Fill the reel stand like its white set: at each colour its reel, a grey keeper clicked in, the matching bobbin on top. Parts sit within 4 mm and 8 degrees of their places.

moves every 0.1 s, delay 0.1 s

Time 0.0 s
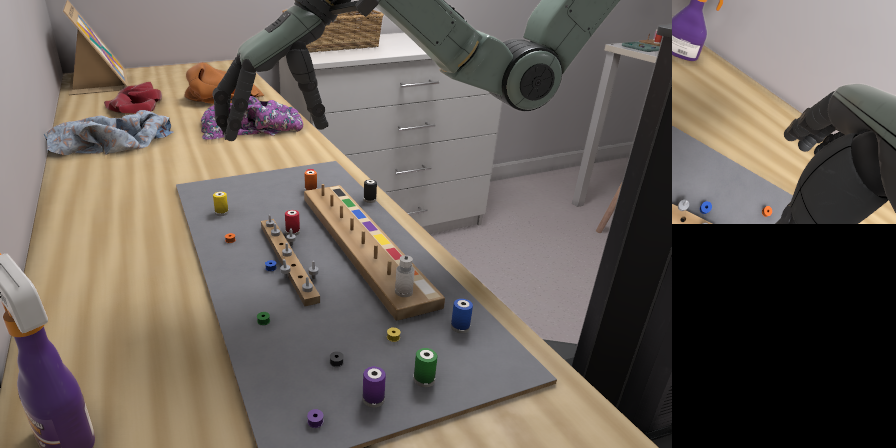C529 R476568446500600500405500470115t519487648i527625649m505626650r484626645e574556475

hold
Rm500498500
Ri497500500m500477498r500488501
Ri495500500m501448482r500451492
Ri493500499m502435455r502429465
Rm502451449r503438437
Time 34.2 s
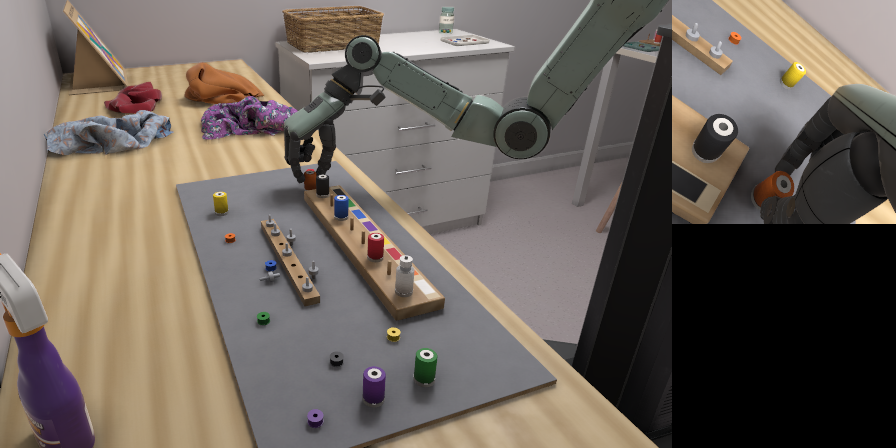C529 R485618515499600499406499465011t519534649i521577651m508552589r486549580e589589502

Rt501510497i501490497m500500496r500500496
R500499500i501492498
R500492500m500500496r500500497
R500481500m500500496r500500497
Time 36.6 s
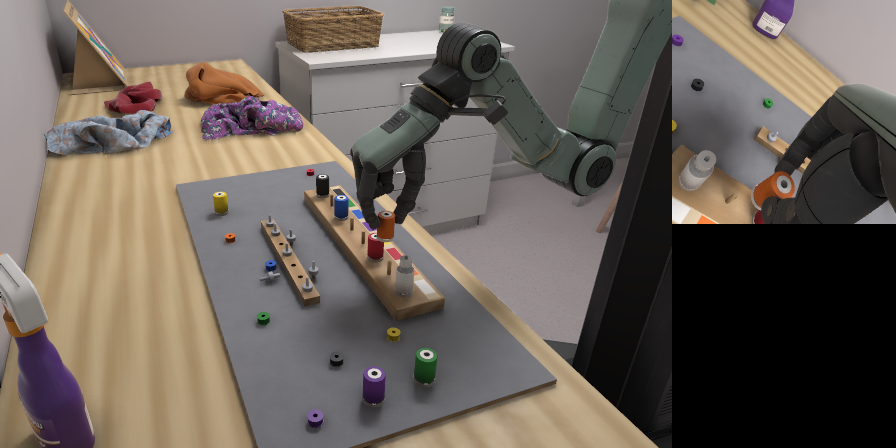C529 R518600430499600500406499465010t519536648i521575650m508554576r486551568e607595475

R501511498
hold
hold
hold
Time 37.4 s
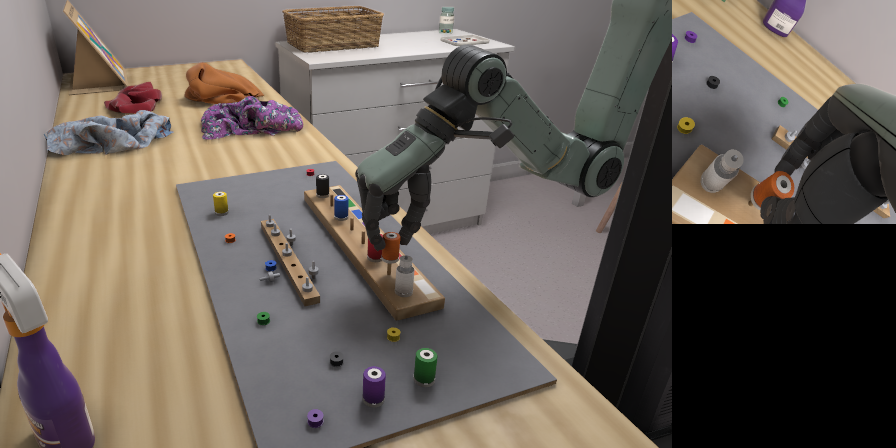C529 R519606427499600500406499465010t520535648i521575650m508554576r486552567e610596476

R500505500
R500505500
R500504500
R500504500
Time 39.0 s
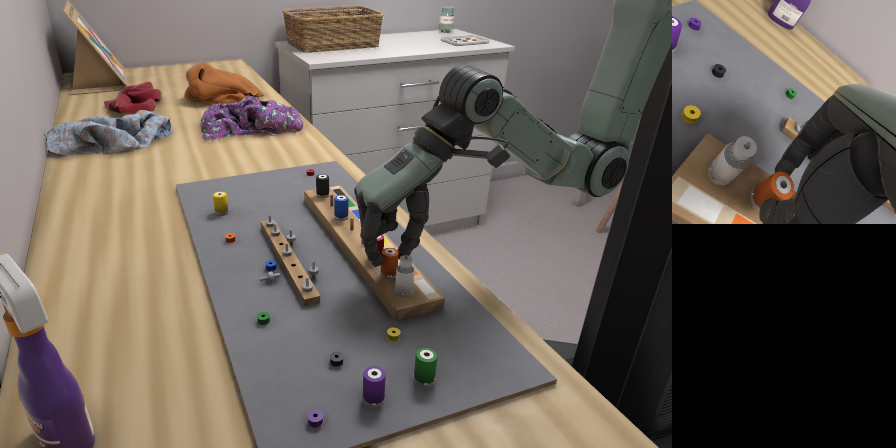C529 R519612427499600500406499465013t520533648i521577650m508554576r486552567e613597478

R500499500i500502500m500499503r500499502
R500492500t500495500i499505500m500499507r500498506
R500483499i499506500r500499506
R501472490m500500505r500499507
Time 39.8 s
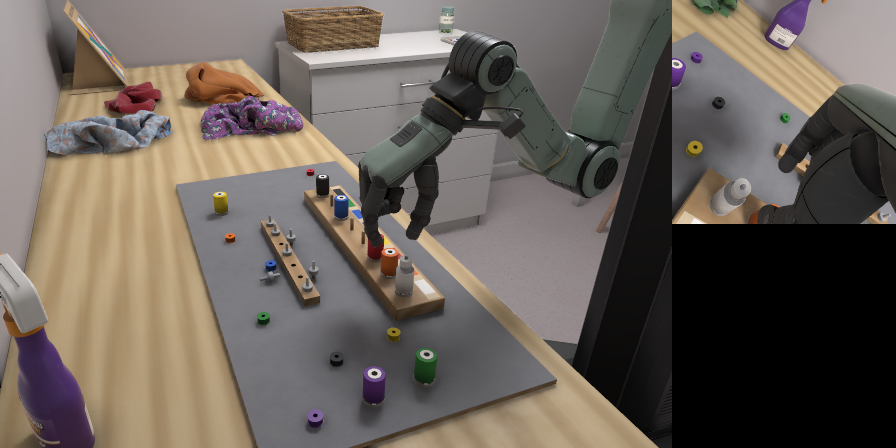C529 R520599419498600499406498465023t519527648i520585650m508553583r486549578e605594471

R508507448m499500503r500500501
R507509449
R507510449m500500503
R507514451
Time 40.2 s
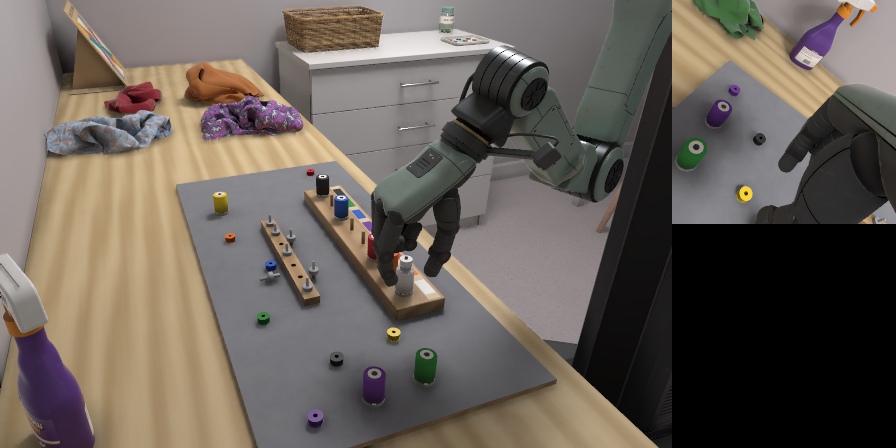C529 R523601396499600500406499465023t519527649i520585650m508552587r486548579e602591460

R506518457m500500502
R504519472
R502516487
R501509497
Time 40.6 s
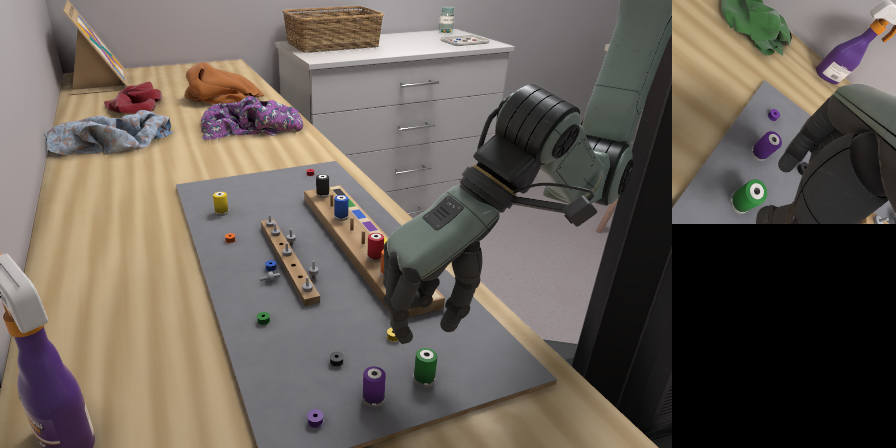C529 R526608378499600501406499465023t519527649i520585650m508552589r486548580e602589452

R500503500
hold
hold
R500506501
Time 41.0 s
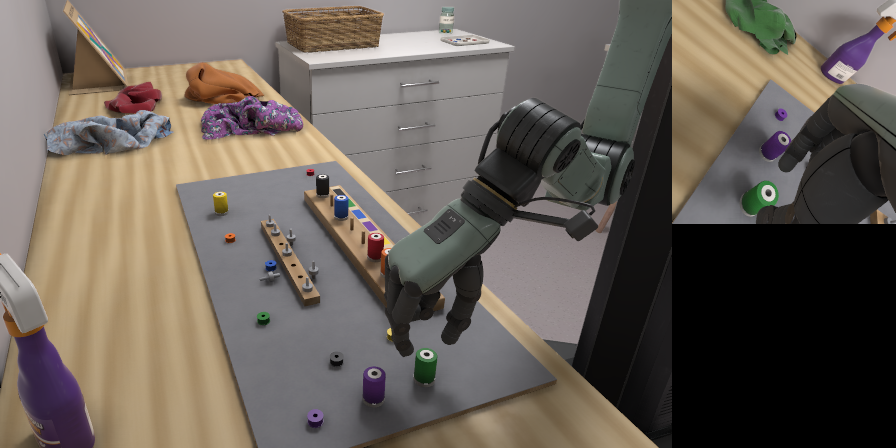C529 R526611377499600500406499465023t519527649i520585650m508552589r486548580e603589453

R500512501
R499515500
R499513500t500503500i500498500
R500509500t500506500i500495500
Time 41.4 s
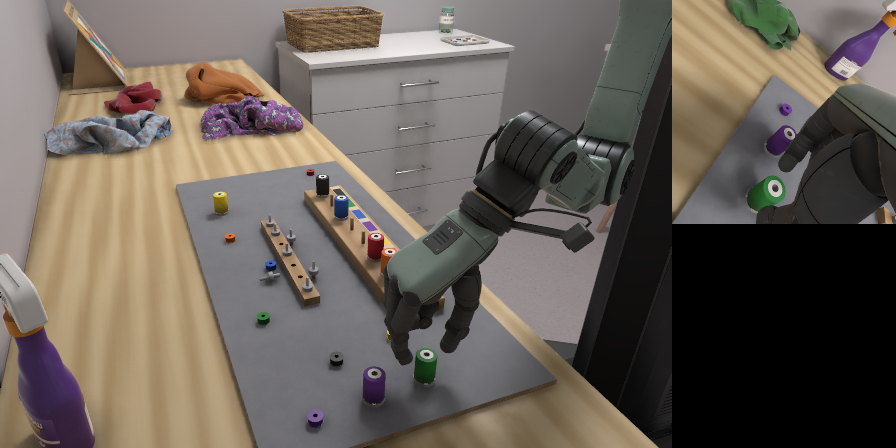C529 R526615377499600500406499465023t519527649i520585650m508552589r486548580e604590454

R501505500t500510500i501491500
Ri501489500
R500501501i501494500
hold
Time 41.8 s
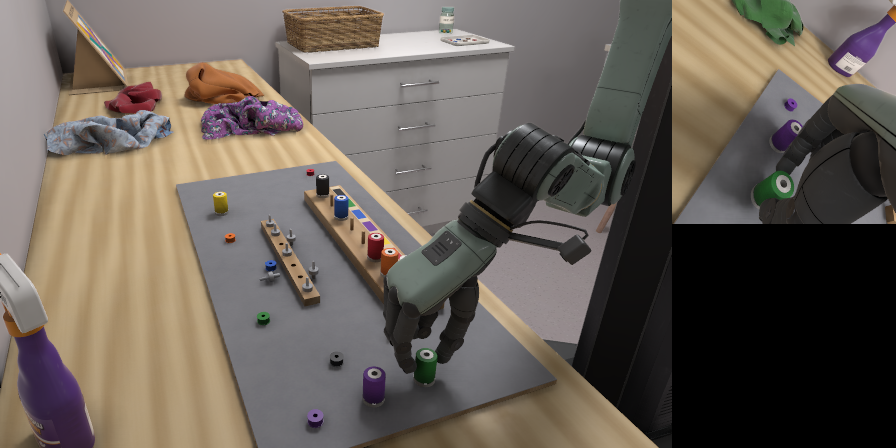C529 R526618377499600500406499465011t520535649i521578650m508552589r486548580e604590455

Rt500505499i500497499
Rt501508498i501493498m500500497r500501497
Rt501511497i501490497m500500496r500500496
hold
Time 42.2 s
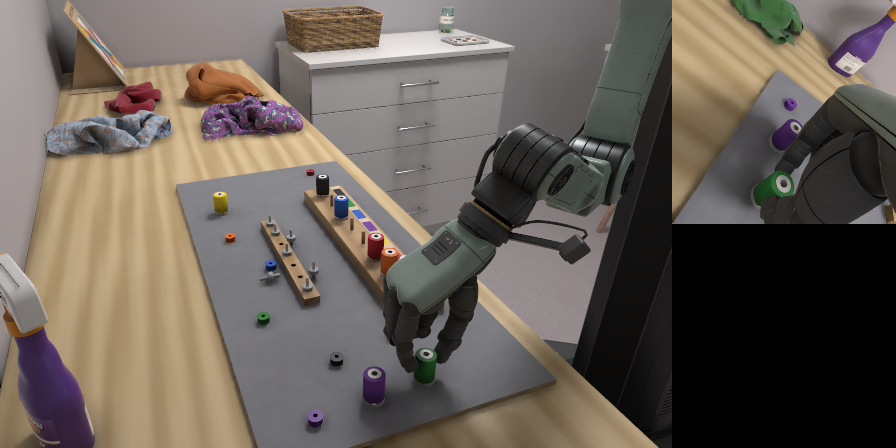C529 R526618377499600500406499465009t519536649i521576650m508552589r486548579e604590455

Rt501511497i501489497m500500496r500500497
Rm500500496r500500497
R500499500m500500496r500500497
R499492501m500500496r500501497
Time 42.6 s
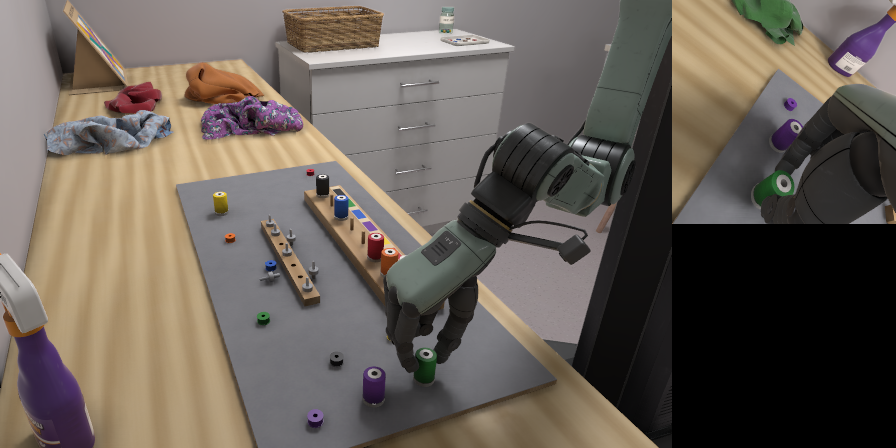C529 R526618377499600500406499465008t519537649i521576650m508553584r486549574e604590455

R497485505m500500496r500501497
R489480518
R481480532m500500497r500501497
R476484541
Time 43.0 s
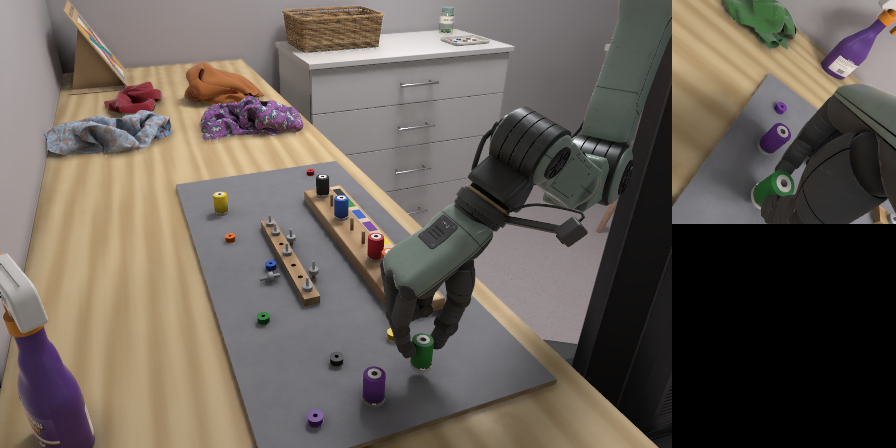C529 R522611382498600499406498465008t519537649i521576650m508553579r486550571e602590457

R475489545m500501498r500501498
R475492547m500501498r500501498
R476493548
R477493548
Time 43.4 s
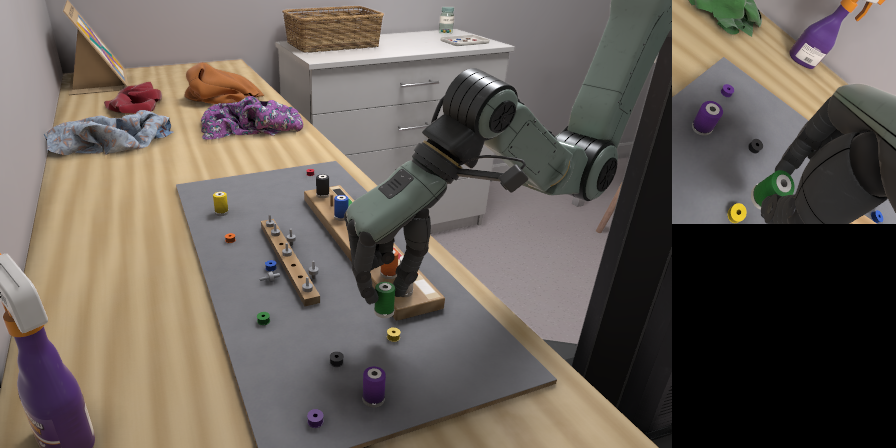C529 R512606402499600499407498464009t519537649i521576650m508554576r486551568e599591464

R479493549
R481493550
R483493550
R486493551
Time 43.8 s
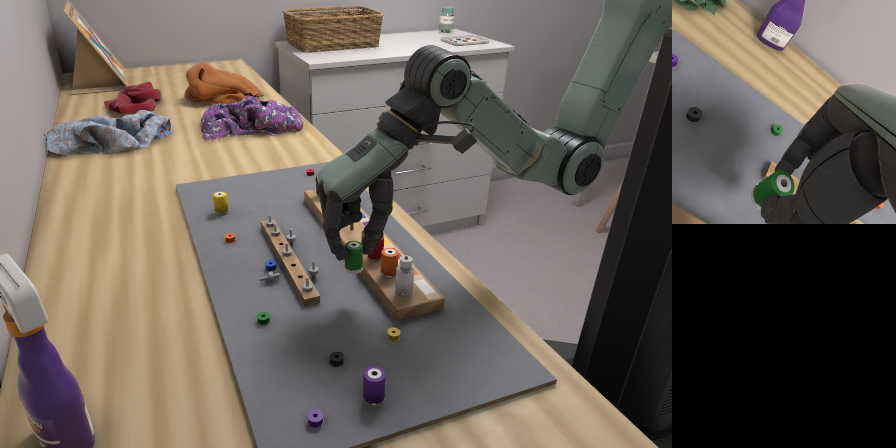C529 R503603424499600499407498464009t519537649i521576650m508554576r486551567e596592472

R488493551
R490493552
R492493552
R494493553
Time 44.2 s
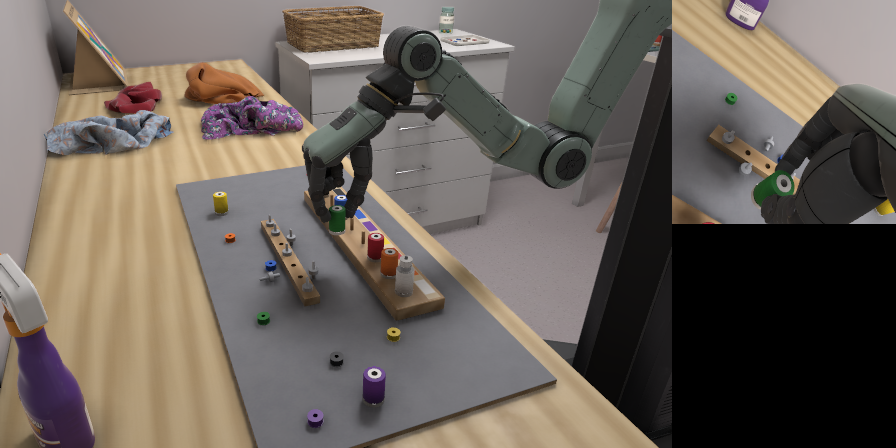C529 R498600447499600499407498464009t519537649i521576650m508554576r486551567e594592479

R496493553
R497494553
R498497553
R499506549
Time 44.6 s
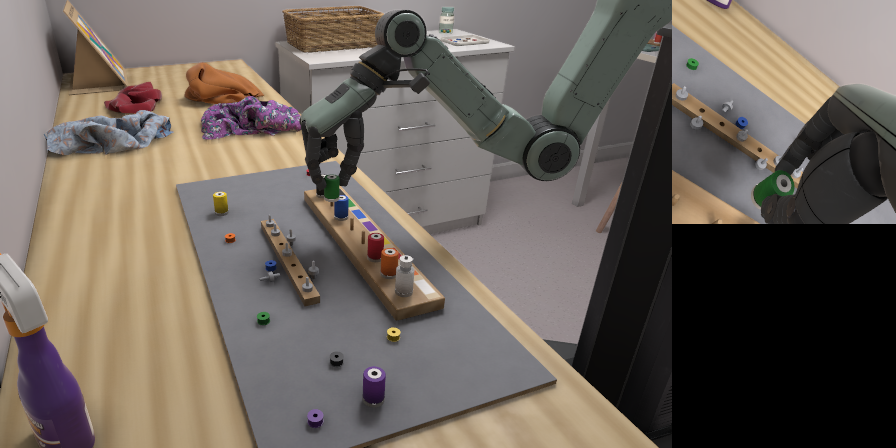C529 R496598471498600499407498464009t519537649i521576650m508554576r486551567e593592487

R500514543
R500518527
R500517511
R500511502
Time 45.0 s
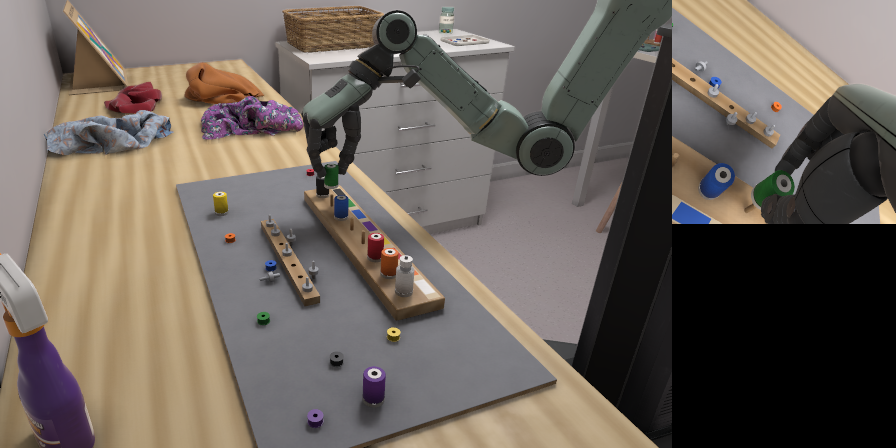C529 R496603486499600499407498464009t519537649i521576650m508554576r486551567e596593491

hold
hold
hold
R500500499
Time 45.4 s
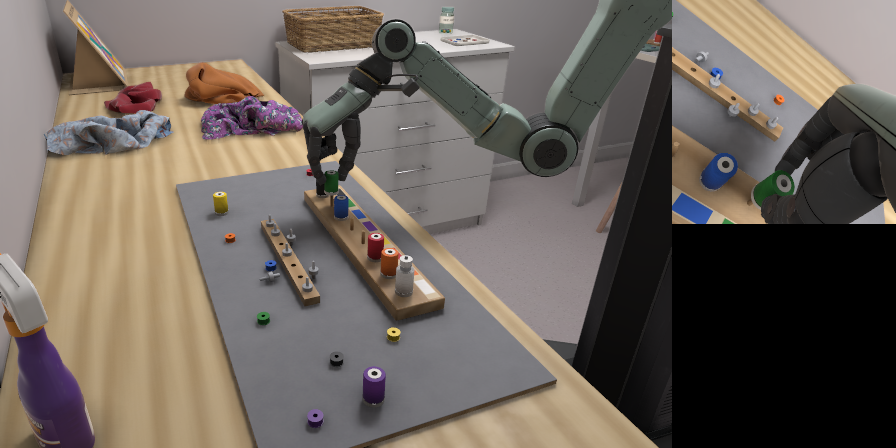C529 R497605486499600499406499465009t519537649i521576650m508554576r486551567e597593491

R501502499
R501503499
R500504499
R500505500
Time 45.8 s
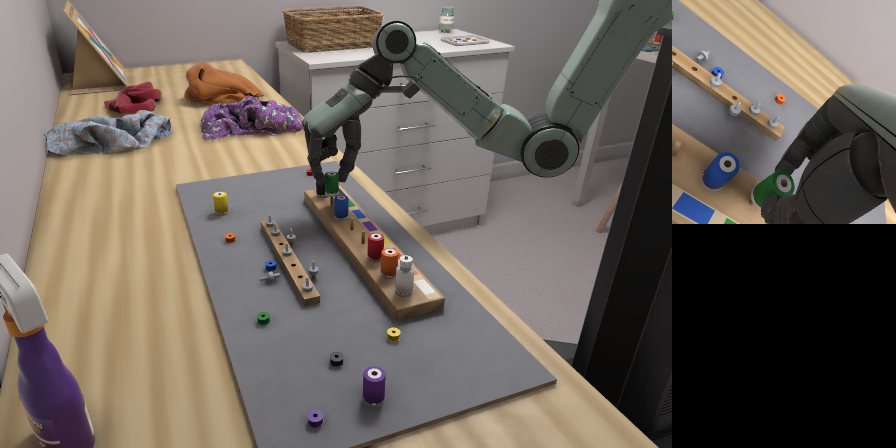C529 R497606486499600499406499465009t519537649i521576650m508554576r486551567e597593491

R500505500
R500504500t503511497
R500504500
R500505500
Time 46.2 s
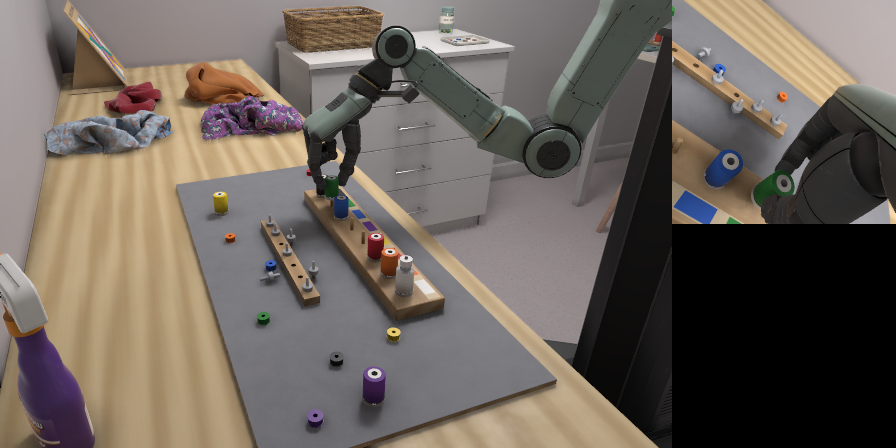C529 R497608486499600499406499465009t519537649i521576650m508554576r486551567e598593491

R501505500
R501505500
R500505500
R500505500t501505499i501495499
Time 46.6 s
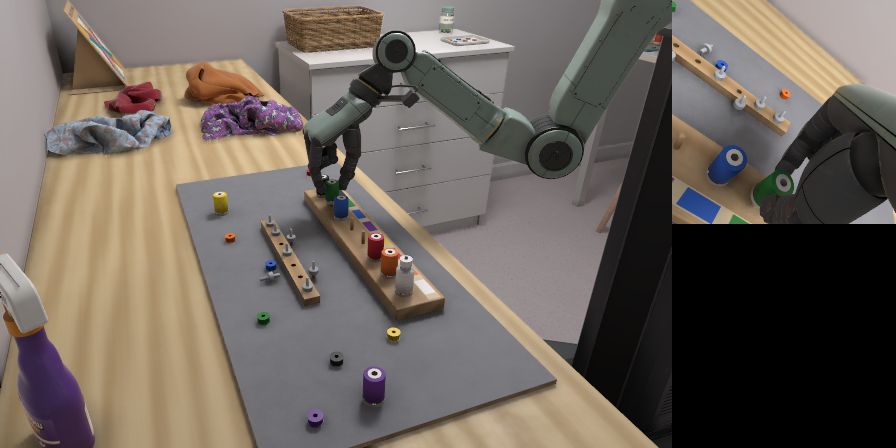C529 R497611486499600500406499465009t520537649i521576650m508554576r486551567e599594491

R500504500t500499500i500499500
R500503500i500501500
hold
Rt500500499i500501500
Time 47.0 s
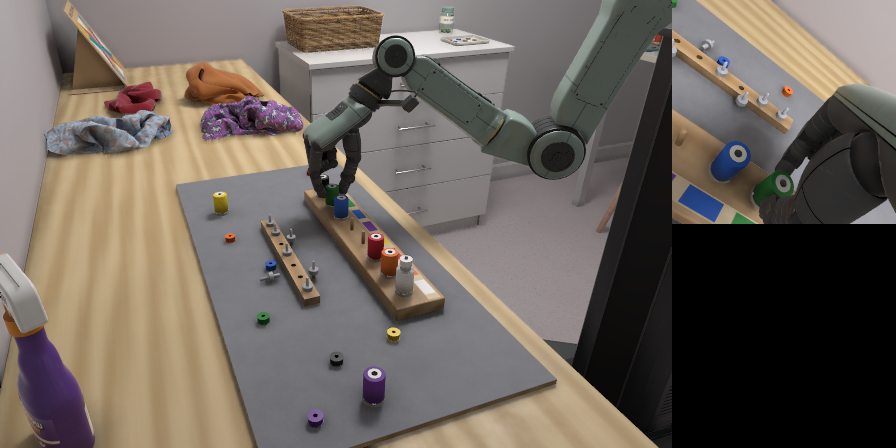C529 R497612486499600499406499465011t520535649i521577650m508554576r486551567e600594491

Rt500499500i500501500
Rt500495500i499505500m500500501r500500501
Rm500500502r500498506
Ri500503500m500498509
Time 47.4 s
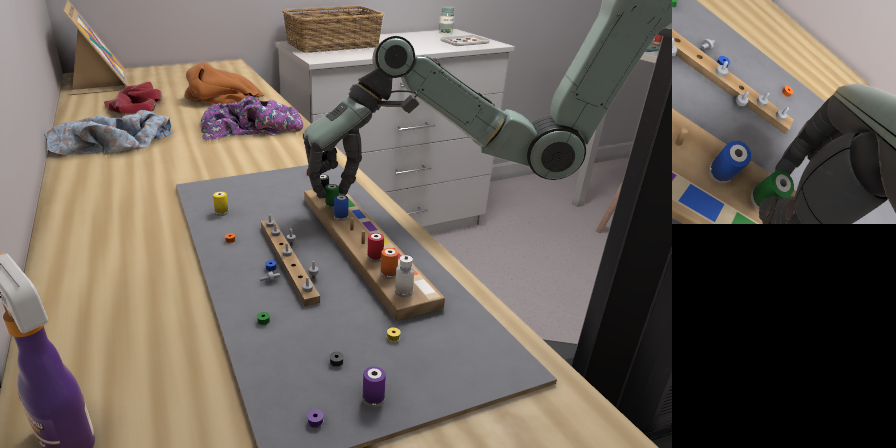C529 R497612486499600500406499465015t520533649i520580650m508554576r486551568e600594491

R500498500t499500500i500500499m500499510r500499506
R500492500t500497500i500502500m500499509r500499507
R496484500t499497500i499503500m500501505r500499506
R485477500m500500503
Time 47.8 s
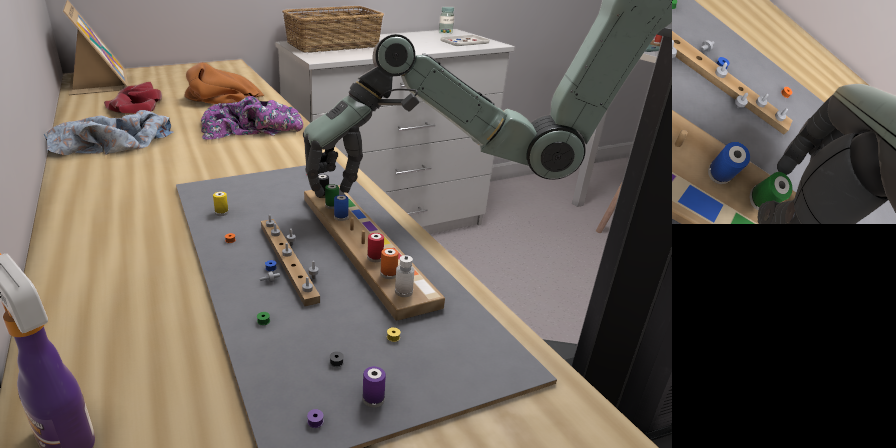C529 R497610486499600500406499465019t520530649i520583650m508552586r486549576e598593491

R472476501m500500503r500500502
R459486502t500499500
R451499503
R448506503
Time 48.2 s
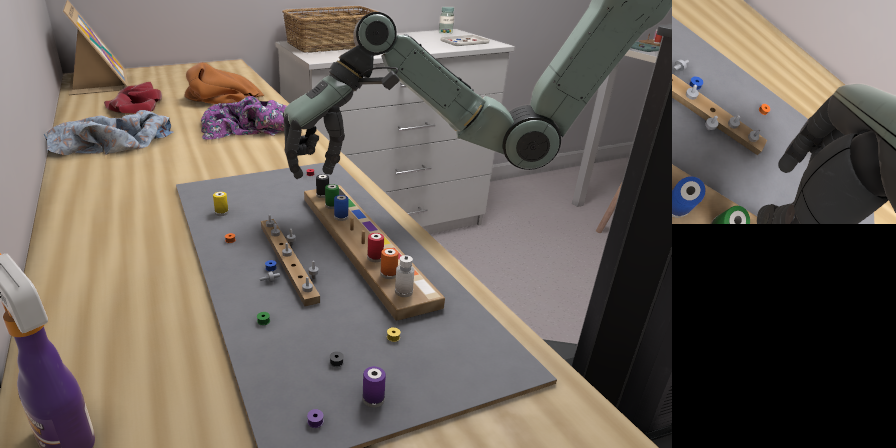C529 R483602487499600499407499465022t519527649i520585650m508552589r486548579e582586493

R449508503
R451509502
R452509502
R455509503
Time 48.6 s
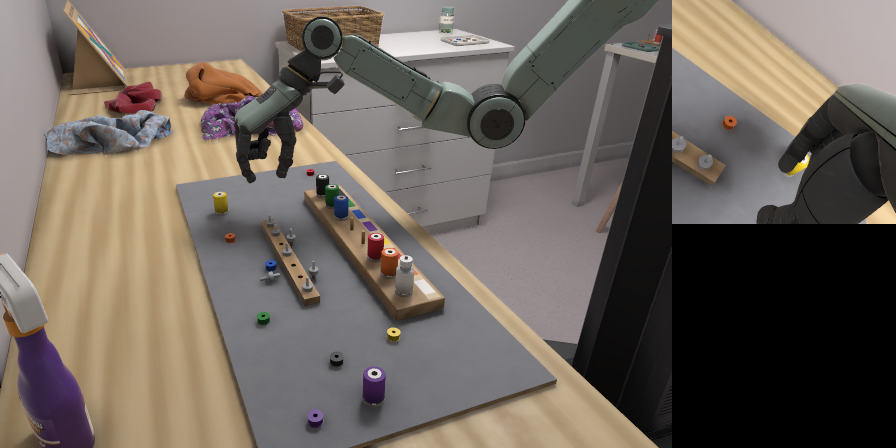C529 R460606488500600499407500464022t519527649i519585650m508552590r486549580e565575494

R458509503
R467509502
R478508501
R489506501
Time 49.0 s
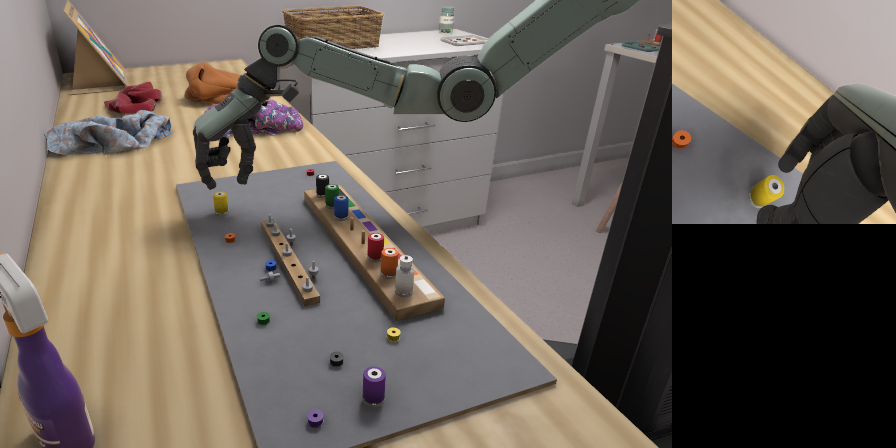C529 R445609489500600499407500464022t519527649i519585650m508552590r486549580e556566495

hold
hold
R500507500
R500513500
